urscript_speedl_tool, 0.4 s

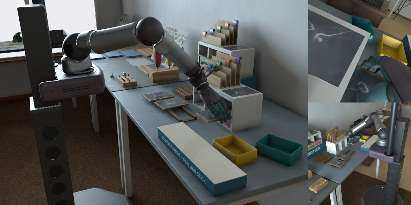R 273 565 1284, 29 95 8, 37 -4 -93, 96, tips 16 -17 121, 22 107 121, 4 106 122, -14 105 119, -28 112 97. Base. Camera 630, -1 36 93, 100 3 0

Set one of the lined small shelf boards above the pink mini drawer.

speedl(in_tool([0.009, 0.001, 0.004, 0.01, 0.08, 0.00]), a=5)
rq_move(7)
set_thumb([0.000, 0.000, 0.000])
set_index([0.000, 0.000, 0.000])
set_middle([0.000, 0.000, 0.000])
set_ring([0.000, 0.000, 0.000])
set_little([0.000, 0.000, 0.000])
set_base([0.000, 0.000, 0.000])
